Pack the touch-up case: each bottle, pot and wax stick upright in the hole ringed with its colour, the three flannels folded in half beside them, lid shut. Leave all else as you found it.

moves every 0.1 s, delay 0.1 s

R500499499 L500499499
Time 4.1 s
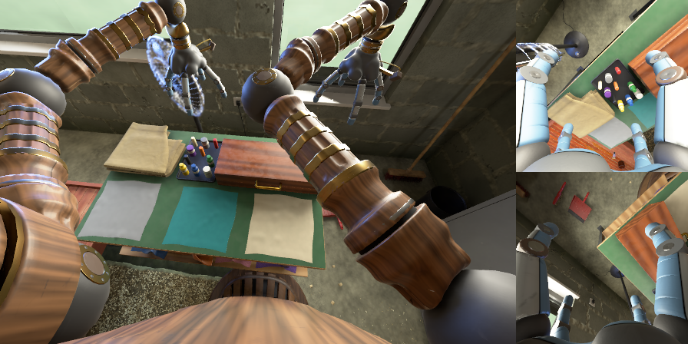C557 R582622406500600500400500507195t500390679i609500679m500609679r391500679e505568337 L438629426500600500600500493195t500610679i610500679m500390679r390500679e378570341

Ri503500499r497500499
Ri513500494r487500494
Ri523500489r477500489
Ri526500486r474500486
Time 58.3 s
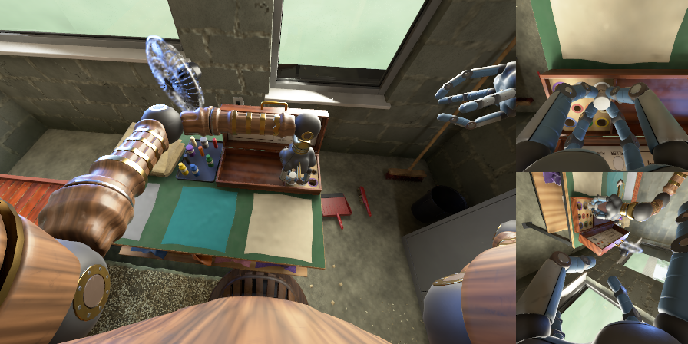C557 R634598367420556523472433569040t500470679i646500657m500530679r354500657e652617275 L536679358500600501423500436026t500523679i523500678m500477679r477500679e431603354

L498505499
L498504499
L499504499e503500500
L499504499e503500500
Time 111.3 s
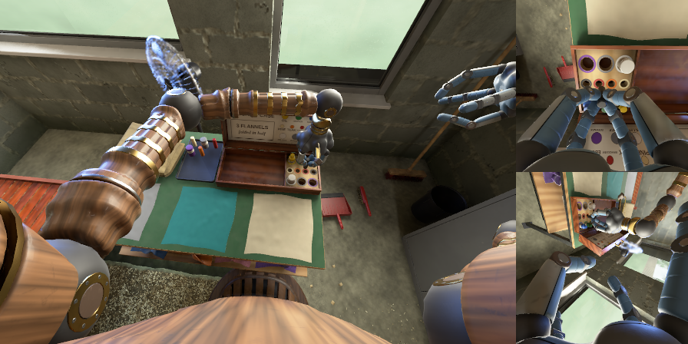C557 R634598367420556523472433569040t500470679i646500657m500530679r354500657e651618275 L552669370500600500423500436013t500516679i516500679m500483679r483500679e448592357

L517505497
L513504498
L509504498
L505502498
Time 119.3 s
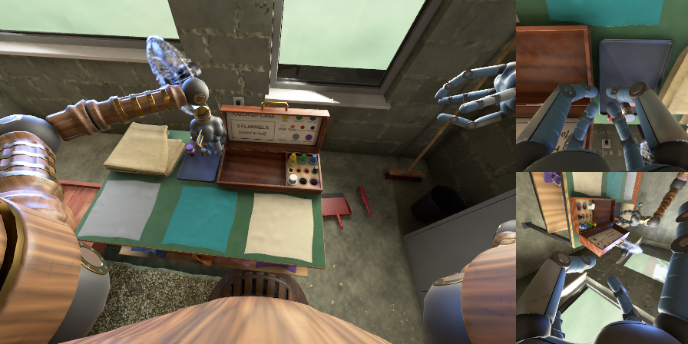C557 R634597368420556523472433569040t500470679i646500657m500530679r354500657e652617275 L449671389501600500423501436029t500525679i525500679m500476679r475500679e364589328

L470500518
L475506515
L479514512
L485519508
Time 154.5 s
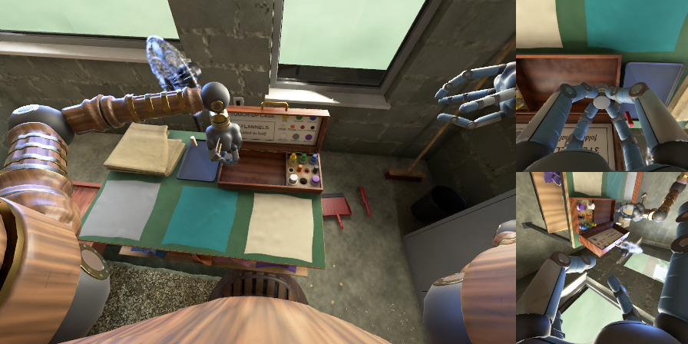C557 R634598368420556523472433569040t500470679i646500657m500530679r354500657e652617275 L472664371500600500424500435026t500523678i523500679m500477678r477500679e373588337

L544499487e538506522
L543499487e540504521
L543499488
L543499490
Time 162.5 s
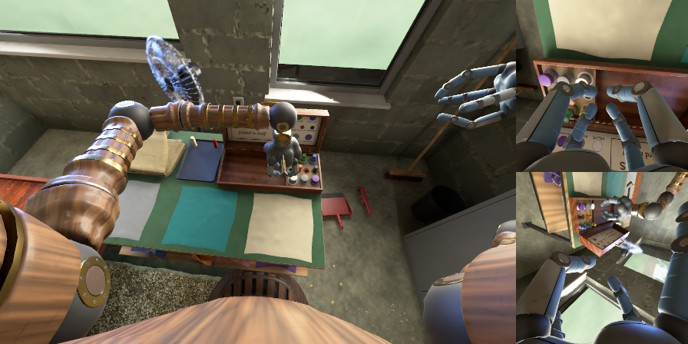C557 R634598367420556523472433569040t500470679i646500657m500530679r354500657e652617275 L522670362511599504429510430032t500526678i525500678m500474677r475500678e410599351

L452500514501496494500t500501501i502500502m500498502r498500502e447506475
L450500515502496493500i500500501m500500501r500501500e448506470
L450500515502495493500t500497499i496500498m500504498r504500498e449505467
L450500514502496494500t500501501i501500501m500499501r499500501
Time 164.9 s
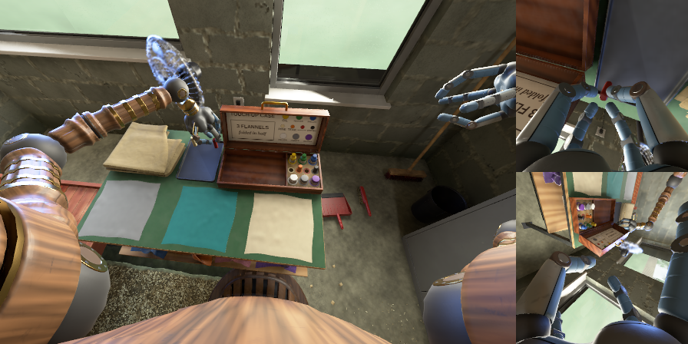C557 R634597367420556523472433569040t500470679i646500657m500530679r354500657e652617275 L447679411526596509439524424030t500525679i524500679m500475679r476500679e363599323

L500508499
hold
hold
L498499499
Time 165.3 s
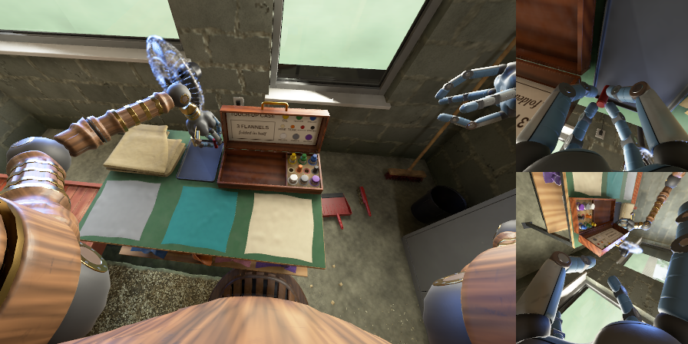C557 R635598367420556523472433569040t500470679i646500657m500530679r354500657e652617275 L447683411526596510440524424030t500525679i524500679m500475679r476500679e364601323

hold
hold
Lt500495500i495500500m500505500r504500500
hold
Lt500495500i495500500m500505500r505500500
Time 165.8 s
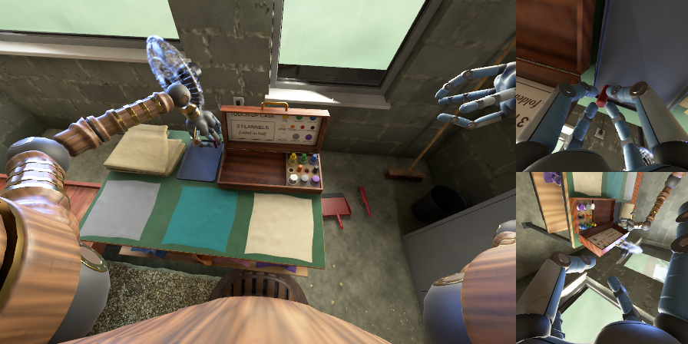C557 R635597367420556523472433569040t500470679i646500657m500530679r354500657e652617275 L447683411526596510440524424028t500524679i524500679m500476679r477500679e364601323

Lt500495500i495500500m500505500r505500500
Lt500495500i495500500m500505500r505500500
Lt500495500i495500500m500505500r505500500
Lt500499499i498500499m500502499r502500499
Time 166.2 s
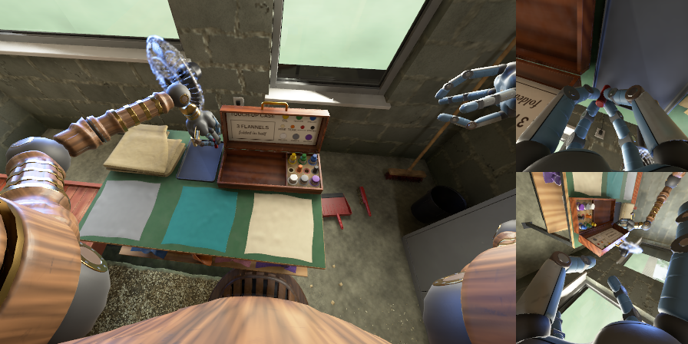C557 R635597367420556523472433569040t500470679i646500657m500530679r354500657e652617275 L447683411526596510440524424017t500518679i518500679m500481680r482500679e364601323

Lt500496497i494500496m500507496r506500496
Lt500493496i490500494m500511494r510500494
Li491500495m500510495
Lm500509495r509500495
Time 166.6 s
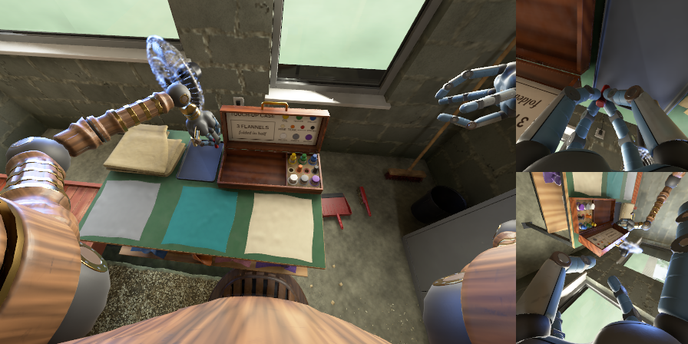C557 R635598367420556523472433569040t500470679i646500657m500530679r354500657e652617275 L447683411526596510440524424014t500517679i517500679m500483679r483500679e364601323

hold
hold
hold
L499494499
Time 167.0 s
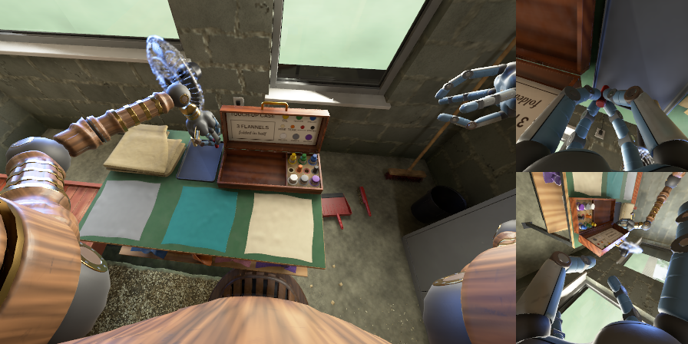C557 R635597367420556523472433569040t500470679i646500657m500530679r354500657e652617275 L447683411526596510440524424014t500517679i517500679m500483679r483500678e364601323

L498489498
L496485498
L495484497
L494483494
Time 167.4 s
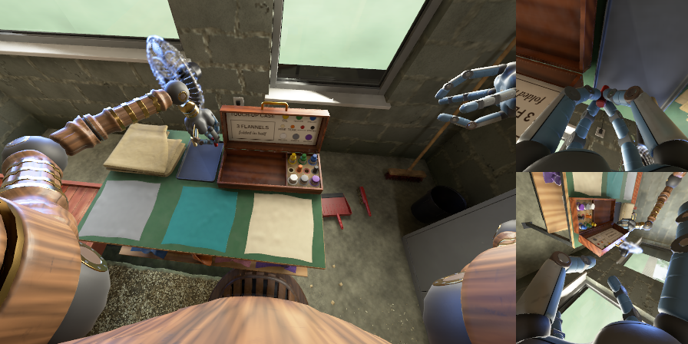C557 R635598367420556523472433569040t500470679i646500657m500530679r354500657e652617275 L446679411526596510440524424014t500517679i517500679m500483679r483500678e363600323

L491483489
L489483483e487490490
L489484478i492499496m499508496r508501496e485491487
L495488473500501500500e487495486
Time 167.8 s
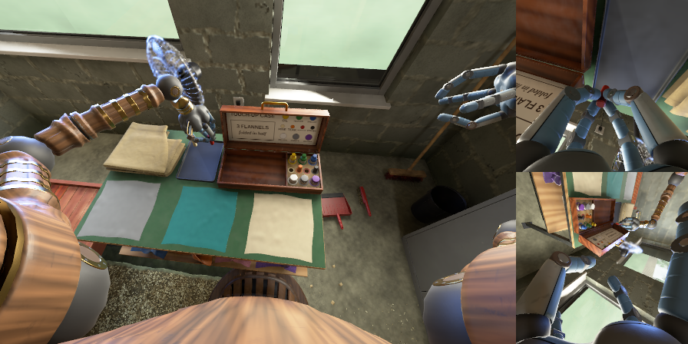C557 R635598367420556523472433569040t500470679i646500657m500530679r354500657e652617275 L443672406526596510440524424014t500517679i517500679m500483679r483500678e358596319

L503493470500503500500e490498488
L511495468499504499500e493500491
L516496467499504499500
L520495472499504500500
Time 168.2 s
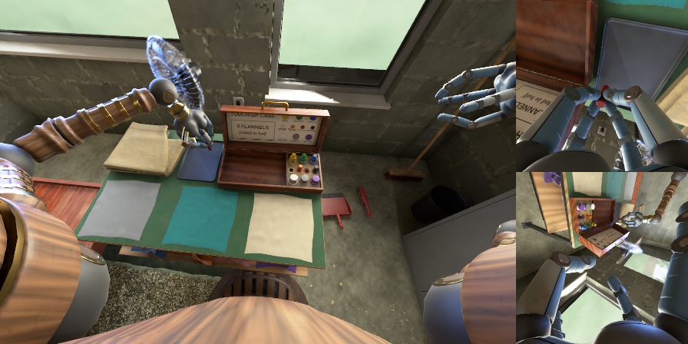C557 R635597368420556523472433569040t500470679i646500657m500530679r354500657e653617275 L444668394527596510437525426014t500517679i517500679m500483679r483500679e352595313

L524496479499503500500
L528496484500503500500
L532496486500504500500e513500517
L536495488499503500500e517498522
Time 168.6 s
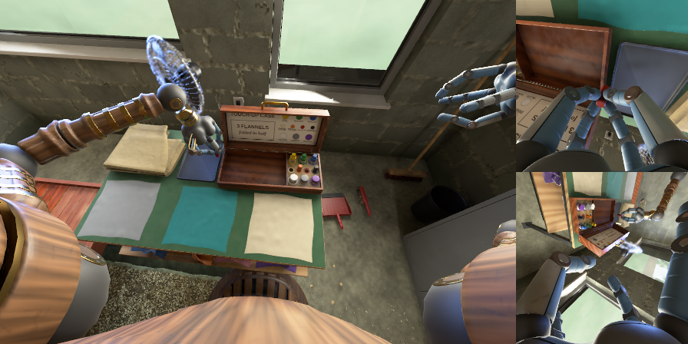C557 R635597368420556523472433569040t500470679i646500657m500530679r354500657e653617275 L455666384527596508433524429014t500517679i517500679m500483679r483500679e354596314

L540495489499503499500e521499525
L542496489500503499500
L544496490500503500500
L545496491500504500500
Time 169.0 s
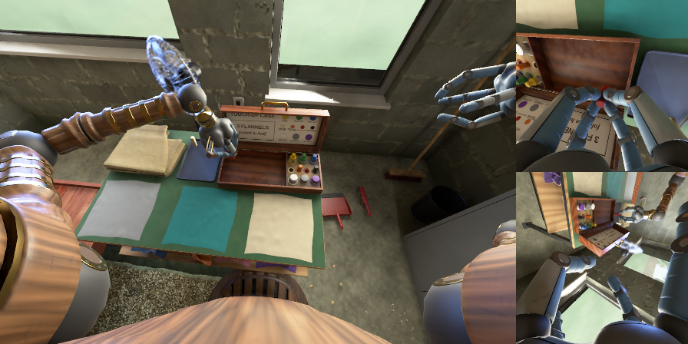C557 R635598368420556523472433569040t500470679i646500657m500530679r354500657e652617275 L473664379527596506430524433014t500517679i517500679m500483679r483500679e362595324

L546496492500504499500e533501528
L545497493501503499500e533500526
L543499494501502499500e534501524
L542500495500502499500
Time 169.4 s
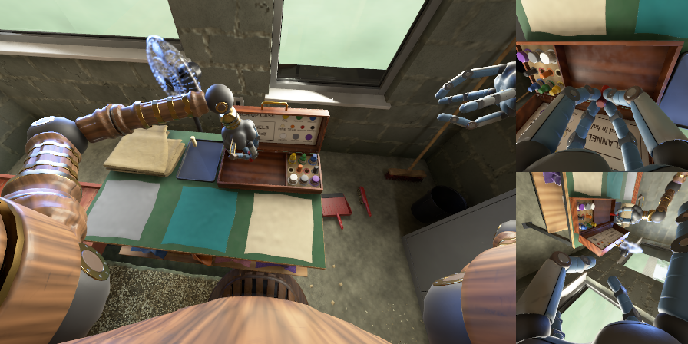C557 R634598368420556523472433569040t500470679i646500657m500530679r354500657e652617275 L494663376527596505427524436014t500517679i517500679m500483679r483500679e376596336

L542499495
L541499495500502500500
L541499496e538499519
L540499496501501499500e538498517
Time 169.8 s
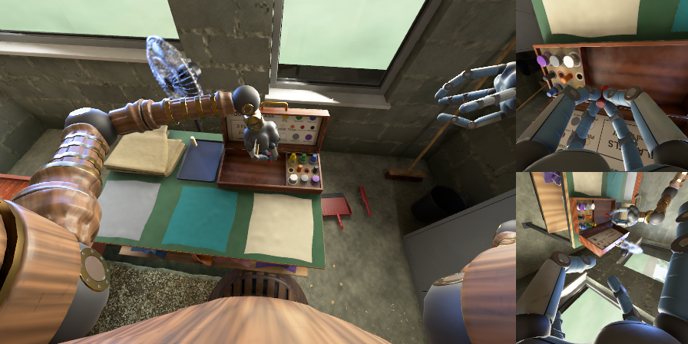C557 R634598367420556523472433569040t500470679i646500657m500530679r354500657e652617275 L513663374527596503425523438014t500517679i517500679m500483679r483500679e392597345

L538498496501502499500e537500514
L536499496e536501512
L534499496500501499500t500493496r509502496e535499511
L532499496501501499500
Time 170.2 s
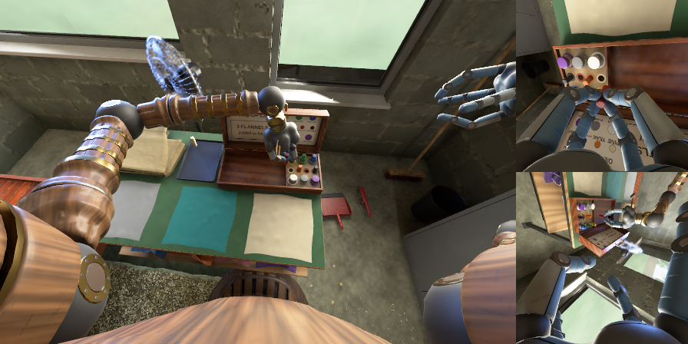C557 R634598367420556523472433569040t500470679i646500657m500530679r354500657e652618275 L530663372527596503424524440014t500517679i517500679m500483679r483500679e408597352

L529498497501501499500
L526499497500501499500
L523500497500501500500
L521503497
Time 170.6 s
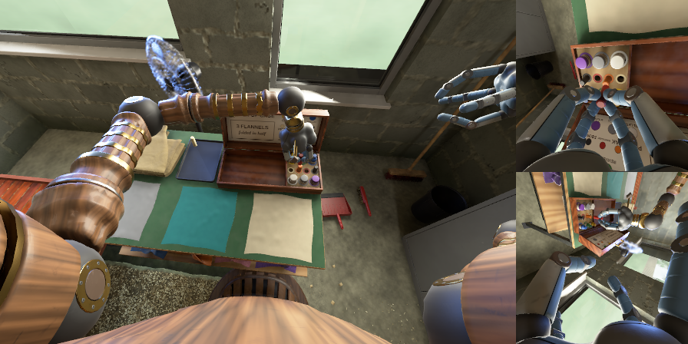C557 R634597367420556523472433569040t500470679i646500657m500530679r354500657e652617275 L544663371528596503423524441014t500517679i516500679m500483679r483500679e421596355

L519506497501501499500e521502502
L513511498m500507497r509501495e516503501
L507513499
L502513499
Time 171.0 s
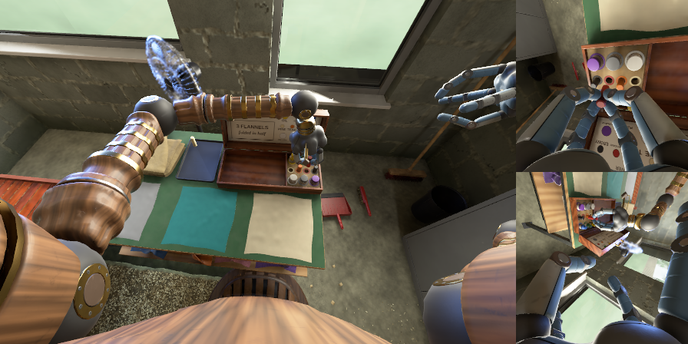C557 R634597367420556523472433569040t500470679i646500657m500530679r354500657e652617275 L552666370528596503422524442014t500517679i516500679m500483679r483500679e429597356

L499511499
hold
L499501499
hold
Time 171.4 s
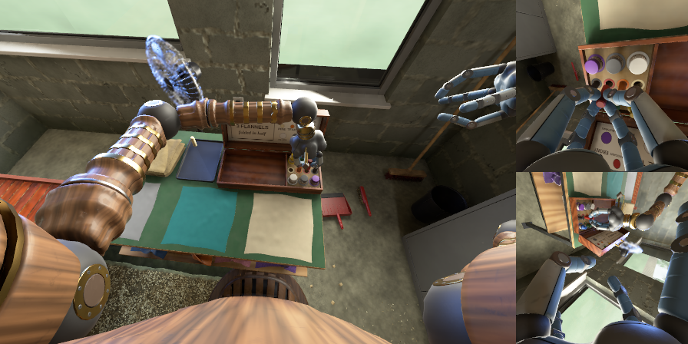C557 R634597367420556523472433569040t500470679i646500657m500530679r354500657e652617275 L553671370528596503422524442014t500516679i517500679m500483679r483500679e430600355

hold
L499500499500500501500
L499502499500500502500
L499504499499499503500
L499504499499499504500
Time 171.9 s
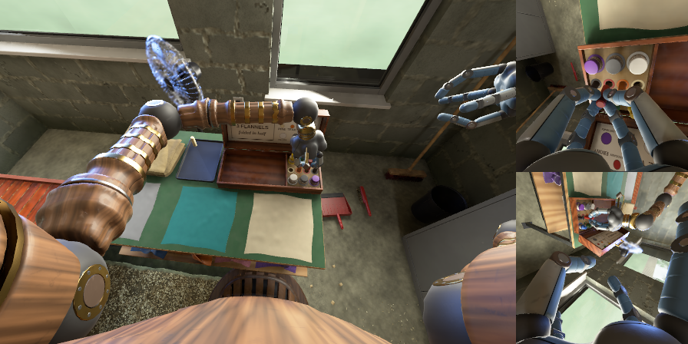C557 R634597367420556523472433569040t500470679i646500657m500530679r354500657e652617275 L553671370527596503422523442014t500516679i517500679m500483679r483500679e431600355

L499503499500500503500
L499503499500500502500i493501496m500508496
hold
L499500498500500501500
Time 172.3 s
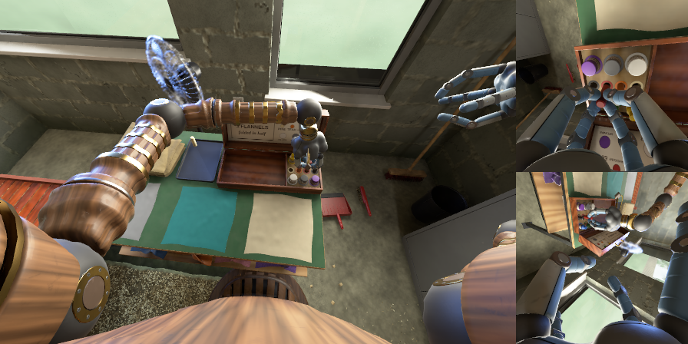C557 R634597367420556523472433569040t500470679i646500657m500530679r354500657e652617275 L553674370522598502421519442014t500516679i517500679m500483679r483500679e434599355

hold
L499499499
hold
L499500499
L498502499
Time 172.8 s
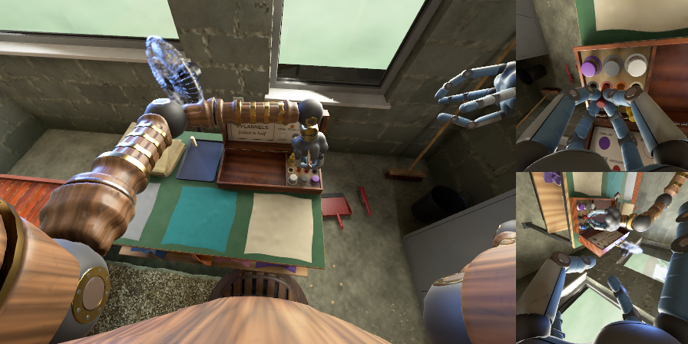C557 R634597367420556523472433569040t500470679i646500657m500530679r354500657e652617275 L553674370521598502421518442014t500517679i517500678m500483679r483500679e435599355

L498504499
L499504499
L499504498
L499504499
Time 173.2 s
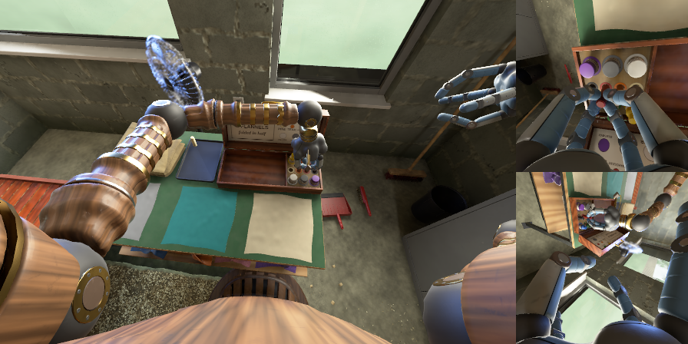C557 R634597367420556523472433569040t500470679i646500657m500530679r354500657e652617275 L553675370521598502421518442014t500517679i517500678m500483679r483500679e435600355

L499504499
L499505499
L499499499
hold
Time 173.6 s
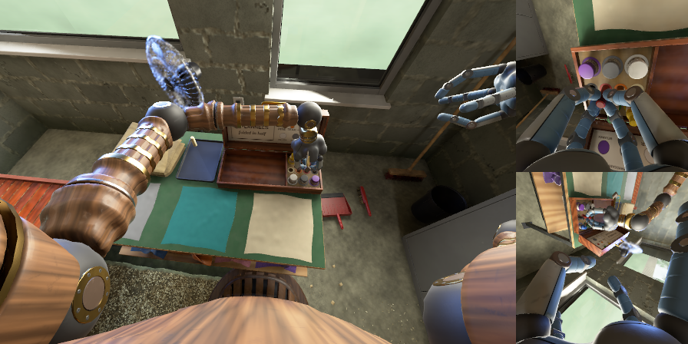C557 R634597367420556523472433569040t500470679i646500657m500530679r354500657e652617275 L553677370521598502421518442013t500516678i516500678m500483679r484500679e435601355

Li493500497
hold
hold
hold
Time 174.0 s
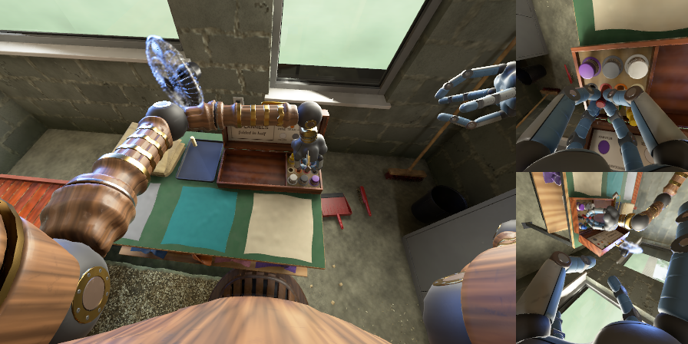C557 R634597367420556523472433569040t500470679i646500657m500530679r354500657e652617275 L553676370521598502421518442014t500516679i517500678m500483679r484500679e435601355

hold
L499499500
L499499501
L499501500
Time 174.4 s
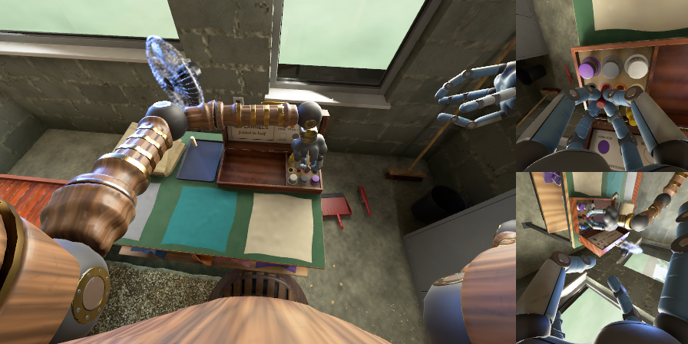C557 R634597367420556523472433569040t500470679i646500657m500530679r354500657e652617275 L553676370521598502421518442014t500516679i517500678m500483679r484500679e435601355

L499502499
L499503499
L499504499
L499504499
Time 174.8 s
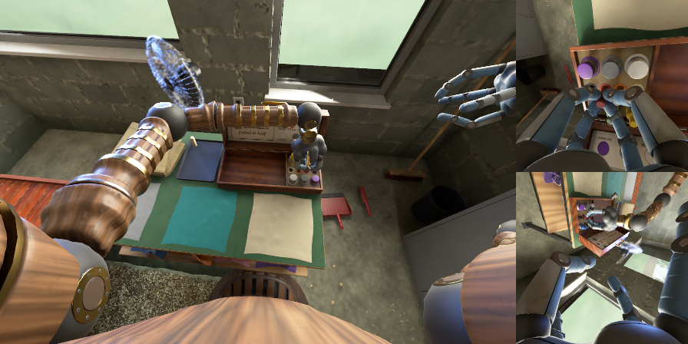C557 R634597367420556523472433569040t500470679i646500657m500530679r354500657e652617275 L553678371521598502421518442014t500516679i517500678m500483679r484500679e435601355

L499504499
L499504499
L499503499
L499503499
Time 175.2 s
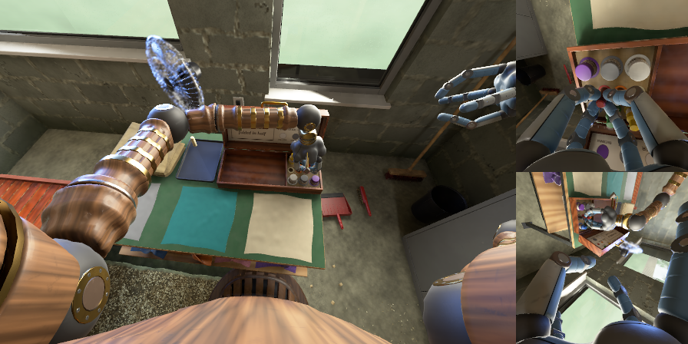C557 R634597367420556523472433569040t500470679i646500657m500530679r354500657e652617275 L553680371521598502421518442014t500516679i517500678m500483679r484500679e435603354

L499504499
L499504499
L499503499
L499503499
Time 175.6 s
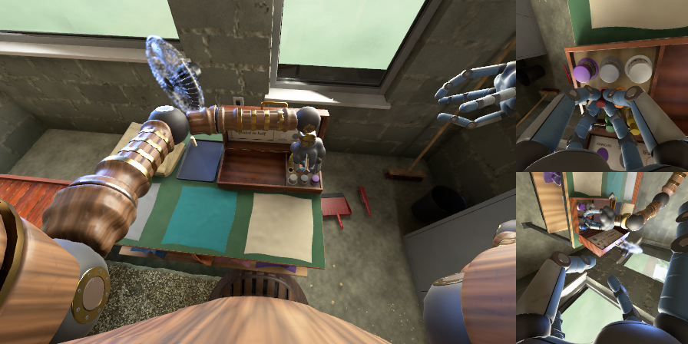C557 R634597367420556523472433569040t500470679i646500657m500530679r354500657e652617275 L553682371521598502421518442014t500516679i517500678m500483679r484500679e435604354

L499503499
L499502499
hold
Li493499497
hold
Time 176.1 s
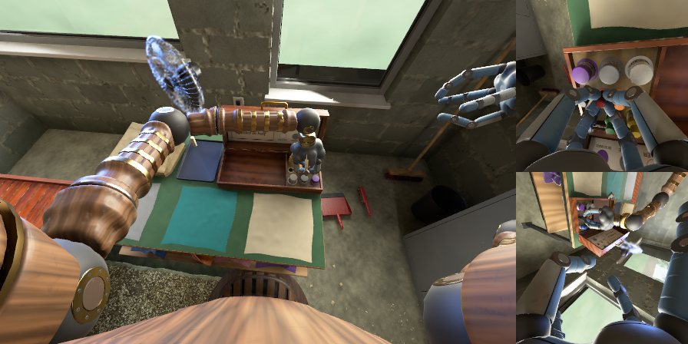C557 R634597367420556523472433569040t500470679i646500657m500530679r354500657e652617275 L553683371521598502421518442014t500516679i517500679m500483679r484500679e435605354

Lt500495497i495499497m499507496r507502496
Lt500498499i498500499m500503499r503501499
Lt500501500i501500500m500499500r499500500
Lt500501500i501500500r499500500
Lt500502500i502500500m500498500r498500500
Lt500502500i502500500m500498500r497500500
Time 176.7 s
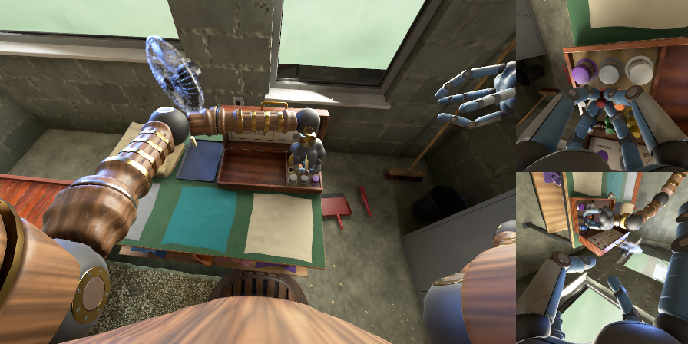C557 R634597367420556523472433569040t500470679i646500657m500530679r354500657e652617275 L553683371521598502421518442016t500518679i518500679m500481679r482500679e435605354

Lt500503500i503500500m500496500r496500500
Lt500503500m500497500r497500500
hold
Li501500500
hold
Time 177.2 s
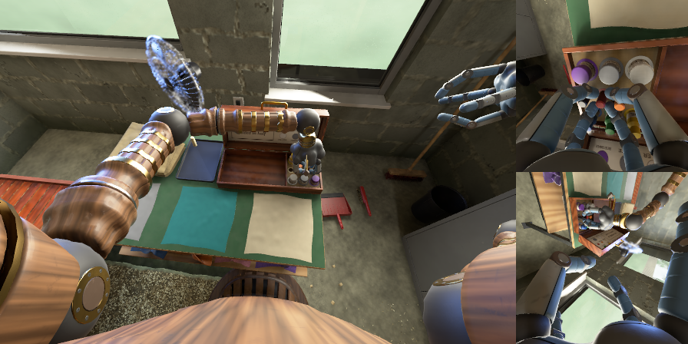C557 R634597367420556523472433569040t500470679i646500657m500530679r354500657e652617275 L553683371521598502421518442024t500522679i521500679m500478679r478500679e435605353

hold
L499493499
L499487499
L499484499e502489504
L497482499
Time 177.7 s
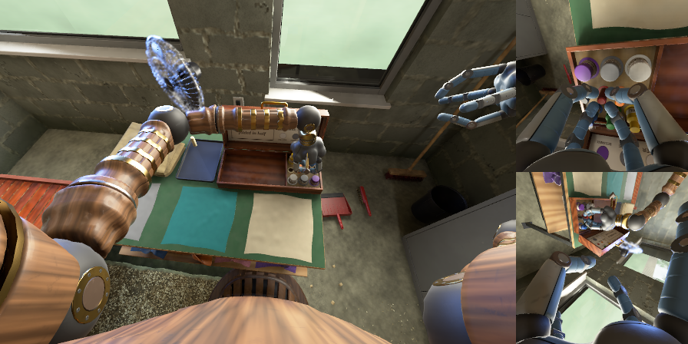C557 R634597367420556523472433569040t500470679i646500657m500530679r354500657e652617275 L553680371521598502421518442024t500522679i521500679m500478679r478500679e435604354

L491479500
L484479500
L478483500
L474490501499500501500t500501500i501500500r499500500
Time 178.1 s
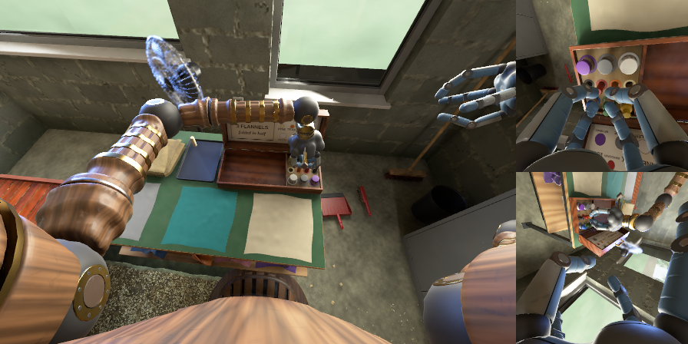C557 R634597367420556523472433569040t500470679i646500657m500530679r354500657e652617275 L549671371521598502421518442024t500522679i521500679m500478679r478500679e431599355

L471496501499499503500e482493500
L469499502500499504500
L465499503500499504500
L462499502499498504500t500501500i501500500m500499500r499500500
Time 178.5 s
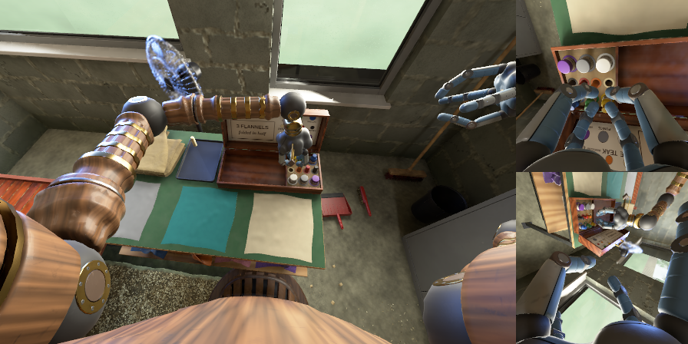C557 R634597367420556523472433569040t500470679i646500657m500530679r354500657e652617275 L536670372517598502421515441025t500522679i522500679m500478679r478500679e421597355

L459500503499498505500e476495496
L457500504499498505500t500501500i501500500e476492496
L454499505499498505500m500499500e473493494
L452500505499498505500e473493493
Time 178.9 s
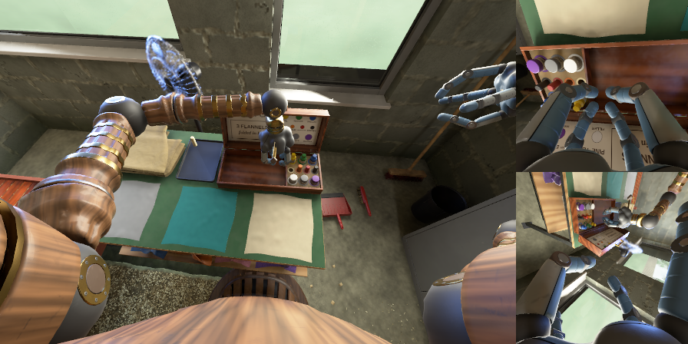C557 R634597367420556523472433569040t500470679i646500657m500530679r354500657e652617275 L517670374511599501422509438027t500523679i523500679m500477679r477500679e409595352

L451500505499498505500e473492492
L451499506499498505500t500501500i501500500m500499500r499500500e473492491
L451500506499499505500e474493490
L451500506499499505500e473492489
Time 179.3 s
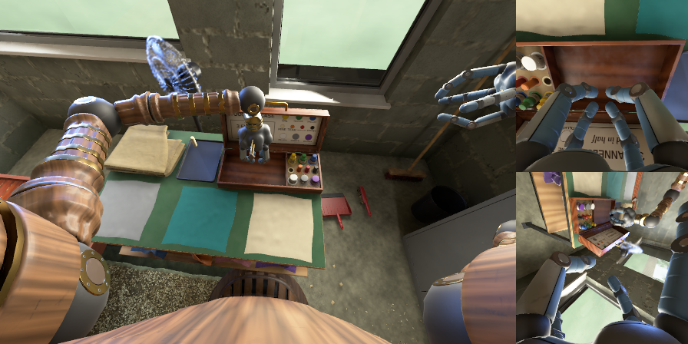C557 R634597367420556523472433569040t500470679i646500657m500530679r354500657e652617275 L496670377504600501423503436028t500524679i524500679m500476679r477500679e394592348

L450499507e471493486
L449500507e468495482
L449500508e467497479
L449500509e469495479
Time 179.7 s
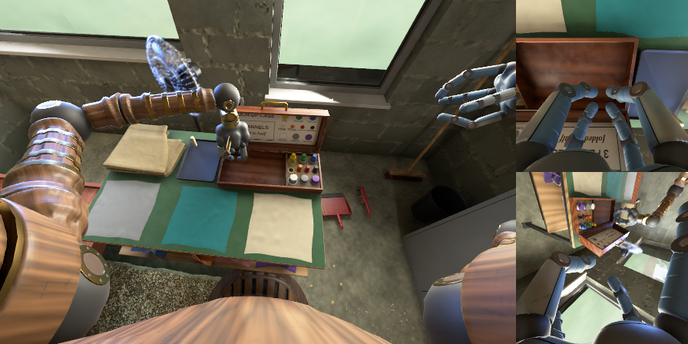C557 R634597367420556523472433569040t500470679i646500657m500530679r354500657e652617275 L473670380501600500424500435029t500524679i524500679m500476679r476500679e379589340

L450500510e472494480
L451500511e474493480
L454499511
L457499512
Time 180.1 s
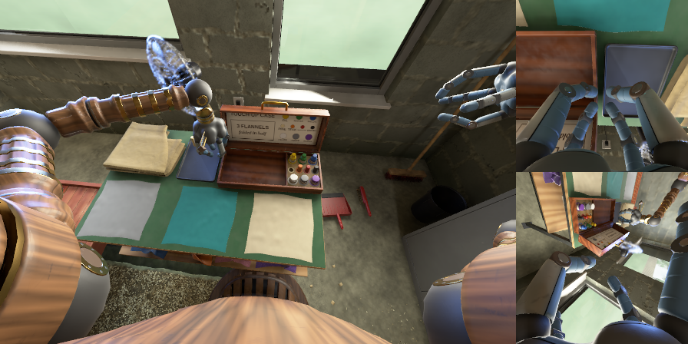C557 R634597368420556523472433569040t500470679i646500657m500530679r354500657e652617275 L452670386501600500424500435029t500524679i524500679m500476679r476500679e365587330

L460500513
L464500514e490495491
L469500519e495495496
L473499524e500496501
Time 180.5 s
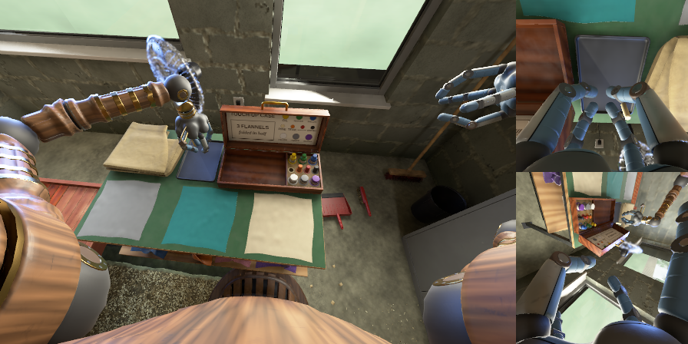C557 R635597368420556523472433569040t500470679i646500657m500530679r354500657e653617275 L435670392501600500424500435029t500524679i524500679m500476679r476500679e358585323

L477499529e505497506
L480500531e509498510
L482502529e510499511
L484504525
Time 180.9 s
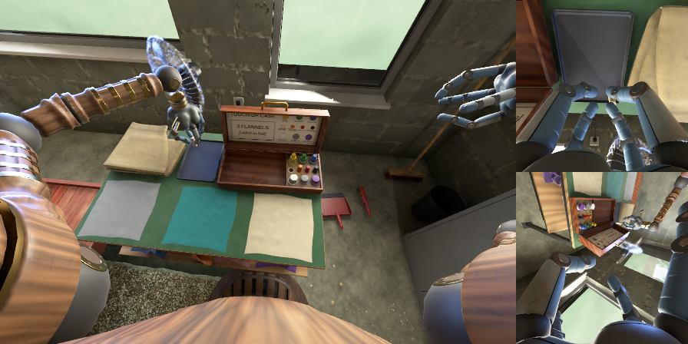C557 R635598368420556523472433569040t500470679i646500657m500530679r354500657e652617275 L426670405501600499424500435029t500524679i524500679m500476679r476500679e359584325

L486510519
L489516514
L494519508
L498518502
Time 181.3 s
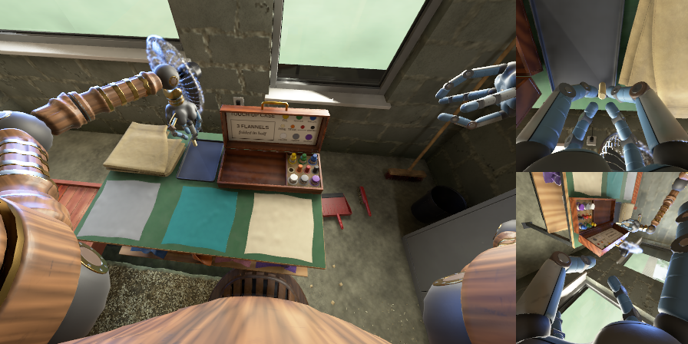C557 R635597367420556523472433569040t500470679i646500657m500530679r354500657e652617275 L420675414501600499424500435029t500524679i524500679m500476679r476500679e363586328

L499516499
L499513498e503505501
L499507498
hold
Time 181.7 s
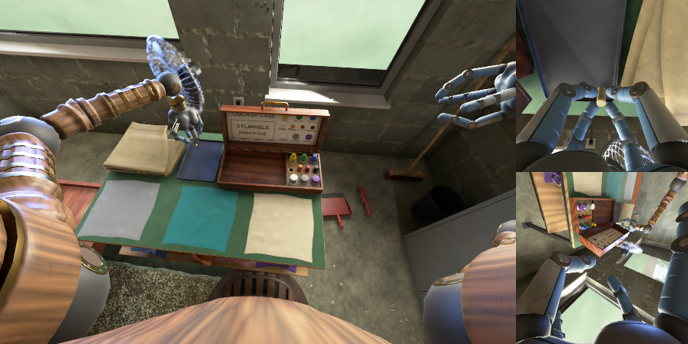C557 R635597367420556523472433569040t500470679i646500657m500530679r354500657e652617275 L420682414500600499424500435029t500524679i524500679m500476679r476500679e364590328

hold
Lt500497500i498500500m500504500r503500500
Lt500495500i495500500m500506500r505500500
L499500499
Lt500495500i495500500m500506499r505500500
